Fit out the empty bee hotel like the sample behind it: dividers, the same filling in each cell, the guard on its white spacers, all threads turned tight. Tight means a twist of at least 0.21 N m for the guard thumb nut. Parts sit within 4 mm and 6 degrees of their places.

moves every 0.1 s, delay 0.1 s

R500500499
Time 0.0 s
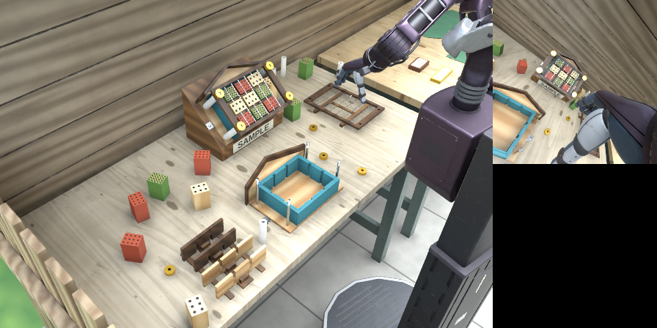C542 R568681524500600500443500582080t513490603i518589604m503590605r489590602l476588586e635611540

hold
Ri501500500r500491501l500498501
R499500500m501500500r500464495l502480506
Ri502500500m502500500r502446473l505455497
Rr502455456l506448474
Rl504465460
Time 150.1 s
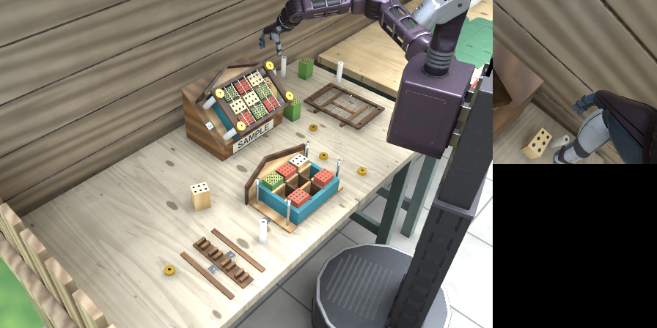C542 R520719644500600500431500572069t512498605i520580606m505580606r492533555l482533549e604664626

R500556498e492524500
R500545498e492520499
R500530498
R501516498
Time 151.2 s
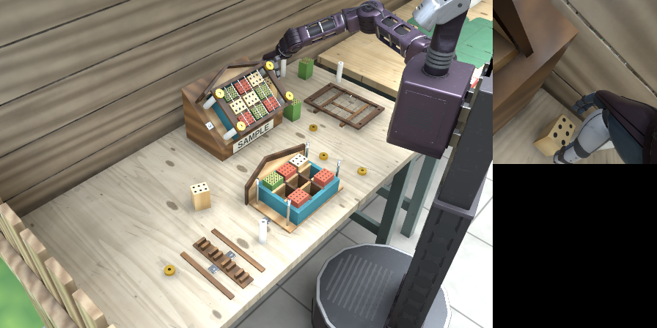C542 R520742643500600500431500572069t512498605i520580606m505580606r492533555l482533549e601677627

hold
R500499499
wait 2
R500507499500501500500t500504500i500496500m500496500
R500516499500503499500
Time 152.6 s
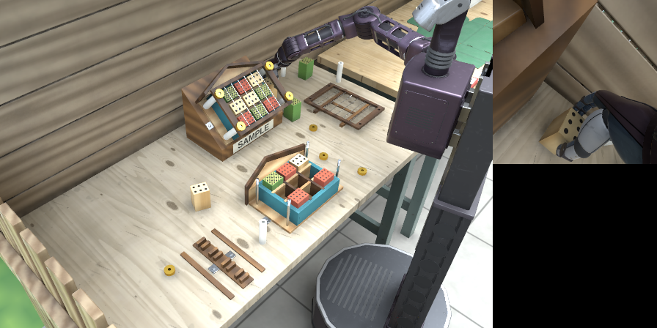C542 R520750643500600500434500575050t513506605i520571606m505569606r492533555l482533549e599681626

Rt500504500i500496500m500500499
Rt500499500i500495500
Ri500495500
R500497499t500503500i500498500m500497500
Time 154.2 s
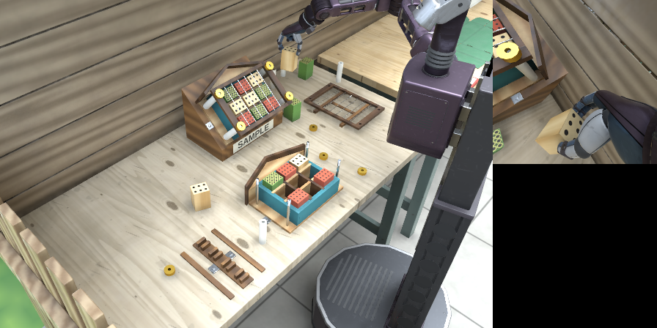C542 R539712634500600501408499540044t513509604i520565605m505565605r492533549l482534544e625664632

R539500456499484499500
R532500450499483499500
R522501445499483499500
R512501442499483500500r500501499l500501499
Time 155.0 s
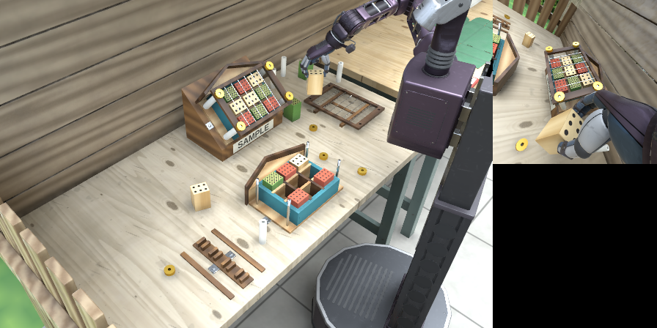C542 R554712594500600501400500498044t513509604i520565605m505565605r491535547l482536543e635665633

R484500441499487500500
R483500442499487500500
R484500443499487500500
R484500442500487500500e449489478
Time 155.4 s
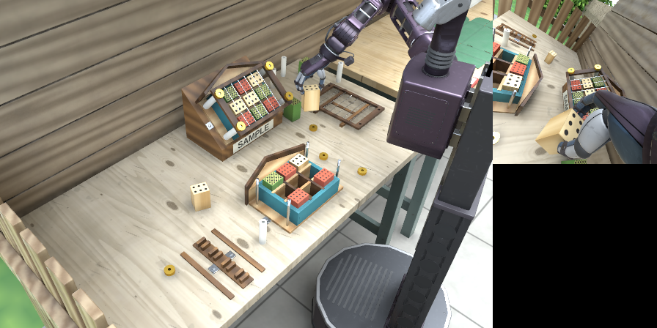C542 R548713572500600500402501480044t513509604i520565605m505565605r491535547l482536543e616659629

R484500442500487500500e450489473
R484500442500487500500e452492471
R484499443499487500500e455496468
R484499443499487501500e458497466
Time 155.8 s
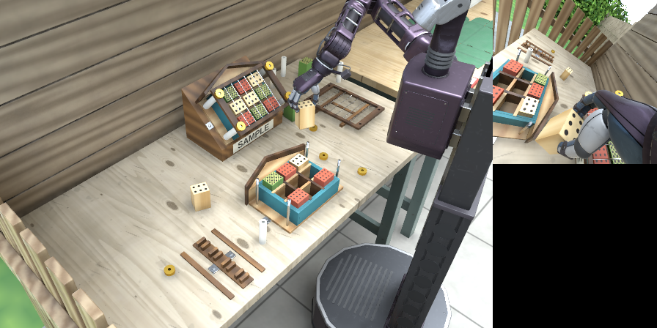C542 R542713552501600501406501465044t513509604i520565605m505565605r491535547l482536543e595655618

R484500444499487501500e461498463
R484500443500487501500
R484500443500487500500
R484500443500487500500
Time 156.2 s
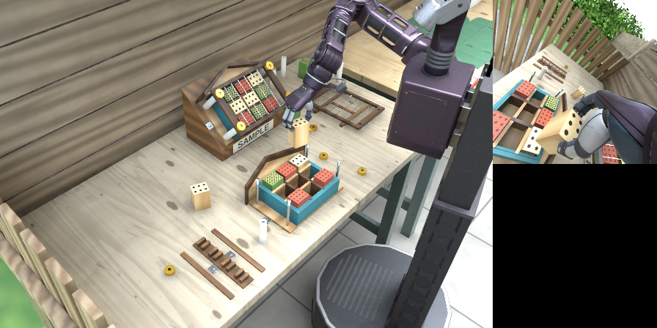C542 R535713527500600501415501447044t513509604i520565605m505565605r491535547l482536543e579654604

R483503443499486501500
R484509445499487501500
R487521454500489501500e475538467
R490532466500492500500e479555477
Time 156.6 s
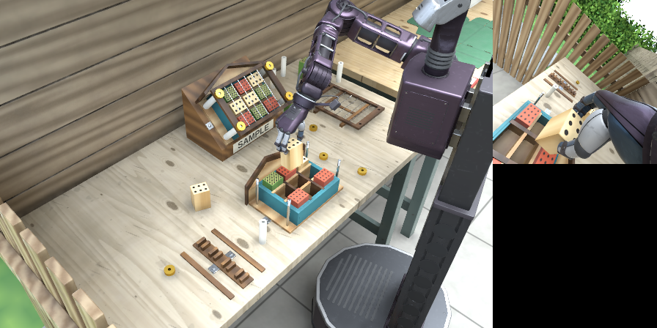C542 R529715505501600500426501432044t513509604i520565605m505565605r491535547l482536543e567658586

R494534481e487554488
R497527493e495541497
R500515499e499523501
R501506500500500501500
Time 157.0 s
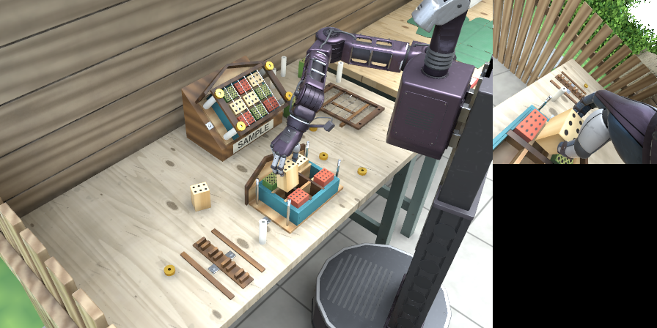C542 R527727498501600500430501429044t513509604i520565605m505565605r491535547l482536543e561677579

R501501500
hold
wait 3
R501501500
hold
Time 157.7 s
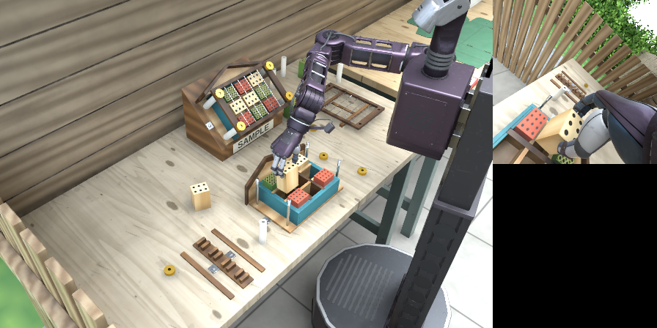C542 R527728498500600500430500428044t513509604i520565605m505565605r491535547l482536543e561679580

Rt500520497i500491499m500489496r500501500
hold
hold
R501504499502499503500
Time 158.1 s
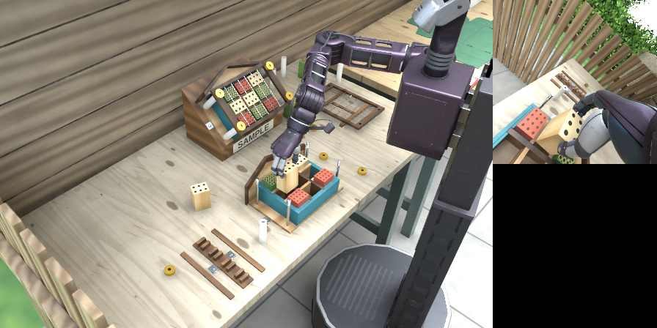C542 R527728498500600500430500429044t512509604i520565605m505565605r492536547l482536543e561679580

R501509499504498505500e498505496
R501513498505498506500
R501514497504498505500e499515495
R501517498503499504500e501525498
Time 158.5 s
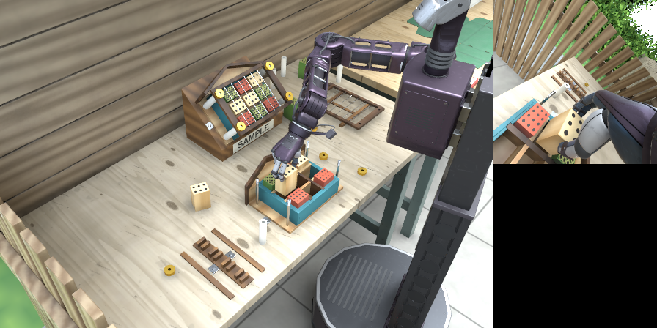C542 R527732498494600505432500427044t512509604i520565605m505565605r492536547l482536543e561680579

R501519499e503532500
R501526500e505538499
R500530500e508543498
R500525500e508536498
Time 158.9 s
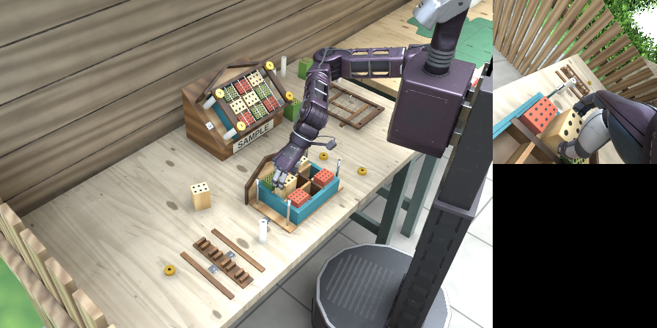C542 R527741498492599507432499426044t512509604i520565605m505565605r492536547l482536543e561692578

R501517500e506524498
R501509500e503512499
hold
Rt502520497i499491499m500490497
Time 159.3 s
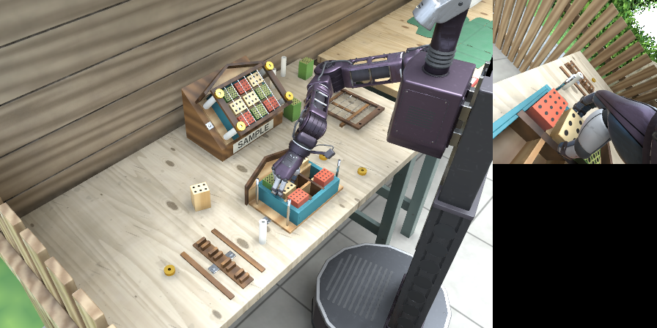C542 R527747498492599507432499427044t512509604i520565605m505565605r492536547l482536543e564703577

hold
hold
R501501499t500510499i499495499m500495499
Rt499500500i500500499m499500500
Rt499498500i500502500m500502500
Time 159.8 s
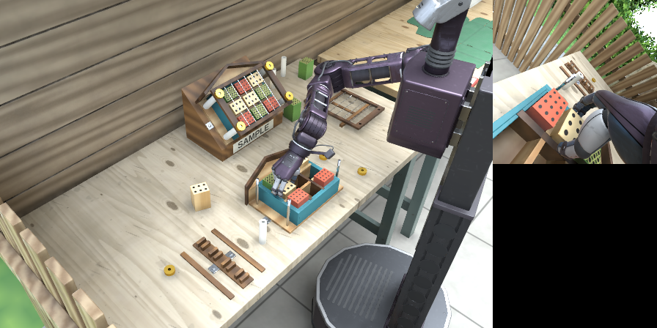C542 R527747498492599507432499427044t513508604i520565605m506565605r492536547l482536543e564703577

R500497499t500496500i500504500m500504500
R500487500t500491500i500512500m500512500r500500501l500500501
R500474500t501489500i500513500m500514500r500499504l501498503
R501459500500501499500t500494500m500510500r500499503
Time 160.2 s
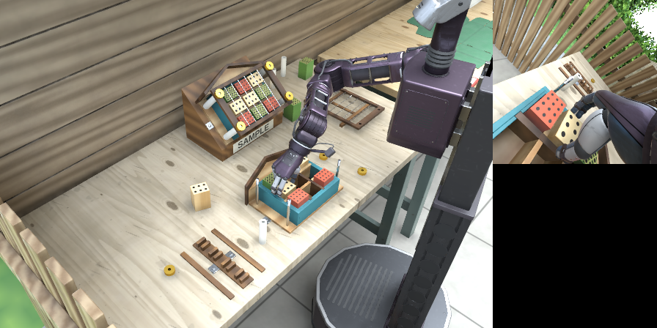C542 R527745498492599507432499427059t512502605i520573605m506573605r492536548l481535543e564702577

R501448501499502499500t500499500i500504500r500498505l501498505e491454502
R503444509499504499500t500502500r500500503e494439511
R507446520499504499500r500501503
R513459535499504499500r500500502
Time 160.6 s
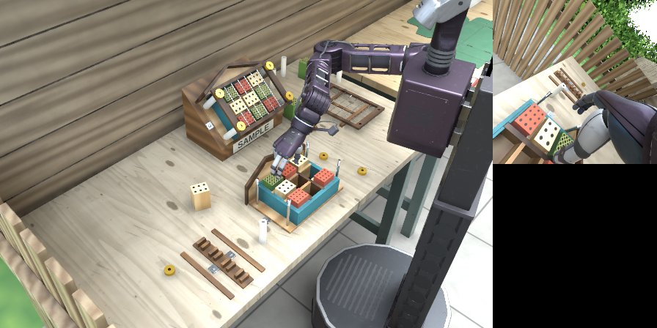C542 R527725500493600506429499429069t512498605i520580605m506580605r492534553l482533548e561687579

R516473548499504499500l500500502e520465544
R518487556499504498500
R519495558499504498500r500499501
R520500557499503498500
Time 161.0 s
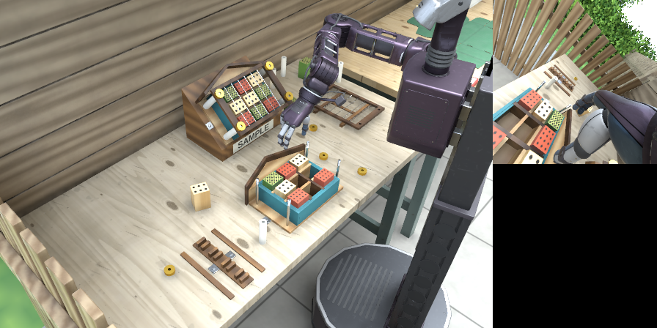C542 R532715516494600505426499433068t512499605i520580605m506580605r492534554l482533550e568673596

R520501558500503499500
R520501558500503499500
R520501558499504499500
R520501557499504498500
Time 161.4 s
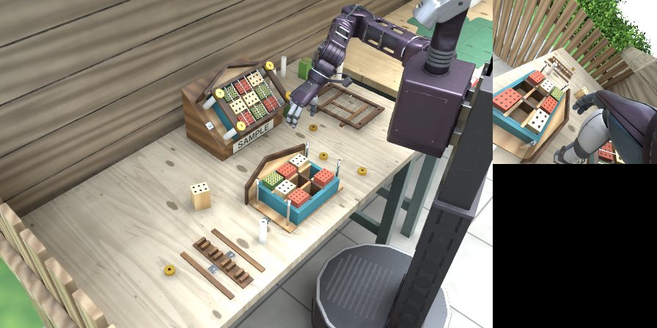C542 R541715542495600504423499436068t512499605i520580605m506580605r492534555l482533550e584675615

R519501558500503498500
R519501558500503498500
R518501557500503499500
R515500558500503499500
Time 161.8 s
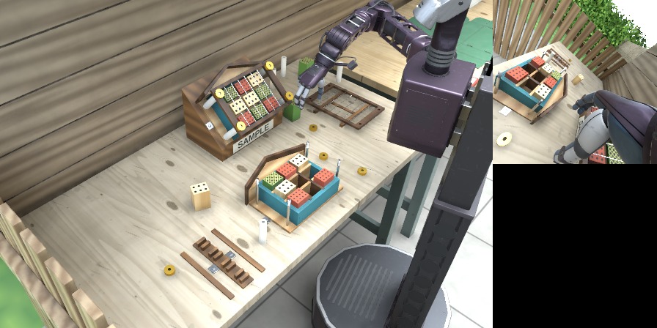C542 R549715565497600502420499440068t512499605i520580605m506580605r492534555l482533550e607677629

R510500558500503499500
R502500559499504498500
R494501559499504498500
R482501556499504499500
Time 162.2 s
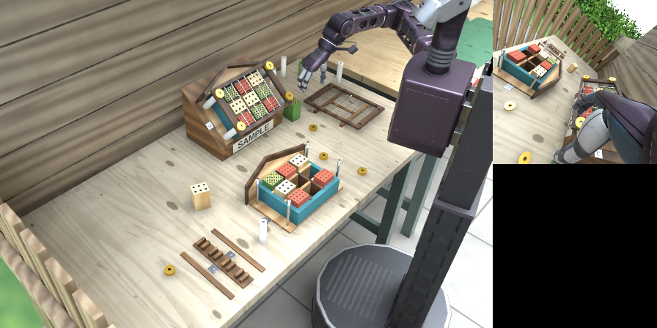C542 R552715589498600501417499444068t512499605i520580605m506580605r492534555l482533550e627679634

R473505549500504499500
R471520539500504499500e486505499
R476537527e486512498
R485550515e492519498
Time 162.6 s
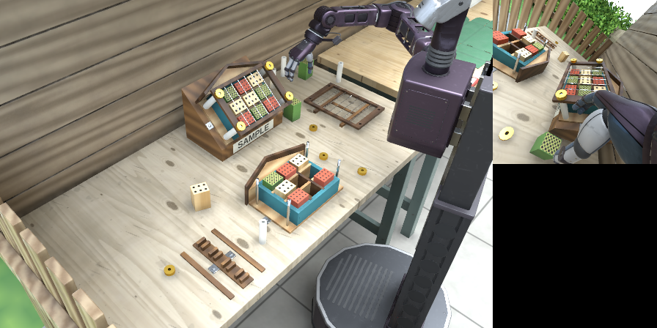C542 R543720607500600499415500448068t512499605i520580605m506580605r492534555l482533550e627681634

R493555505
R498547500
R500533498
R500516498
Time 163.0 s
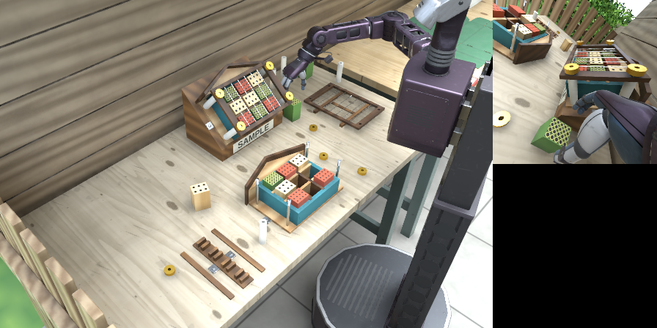C542 R540740610500600499414500448068t512499605i520580605m506580605r492534555l482533550e624689633

R500506498
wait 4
R500499498
hold
R500499498
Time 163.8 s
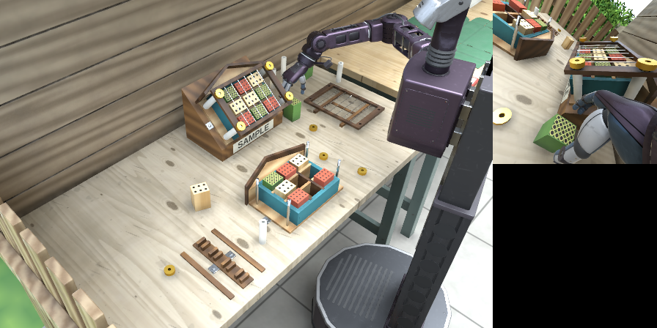C542 R540742610500600500414500448068t512499605i520580605m506580605r492534555l482533550e623690633

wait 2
R500499498500502500500
R500498499500505500500
R500497499500509500500
R500497499500512500500
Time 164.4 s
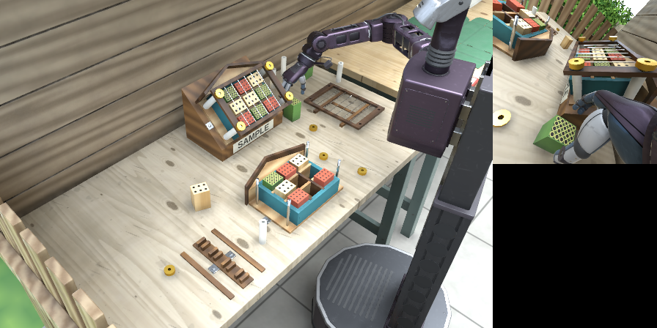C542 R540742610500600500413500451068t512499605i520580605m506580605r492534555l482533550e624690633

R500496499500516500500
R500495499500519500500
R500495498500521500500
R501496498501521500500
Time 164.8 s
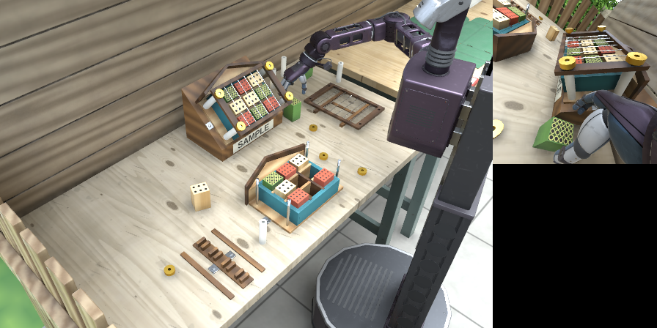C542 R539741610500600499405500470068t512499605i520580605m506580605r492534555l482533550e625689633

R501497499501521500500
R500496499500521500500
R500497499500521500500e497498500
R500497498500521500500
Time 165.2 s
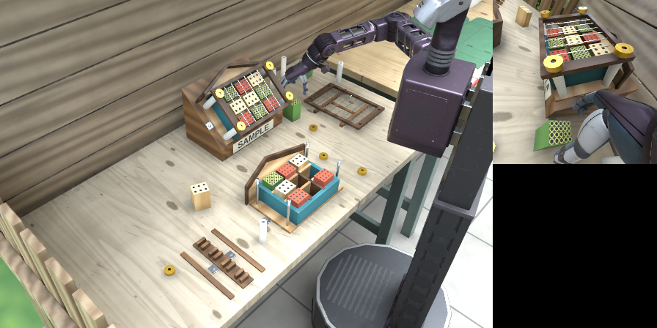C542 R540739610500600500400500499068t512499605i520580605m506580605r492534555l482533550e626689633

R500497498500521500500
R499497498500521500500
R500497499500521500500
R500498499500521500500
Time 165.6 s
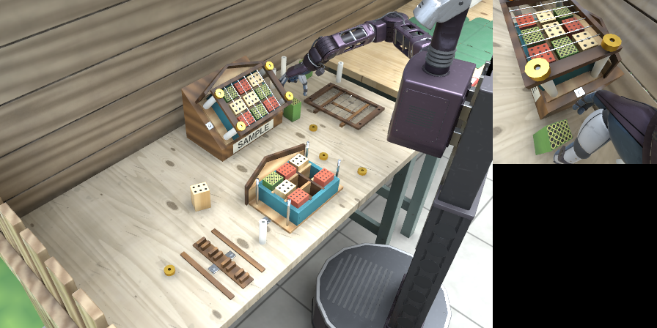C542 R540738610500600500403500524068t512499605i520580605m506580605r492534555l482533550e623689633

R500498498500520500500e489501498
R500498498500520500500e486493498
R500498499501521500500e483485498
R500499499501521500500e481482497
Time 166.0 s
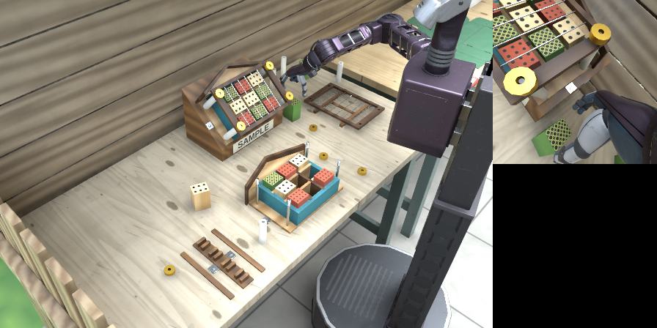C542 R540738610500600499415500553068t512499605i520580605m506580605r492534555l482533550e619689632

R500499498500520499500e479475496
R500501499500519499500
R500508500500513500500
R500515499500506500500
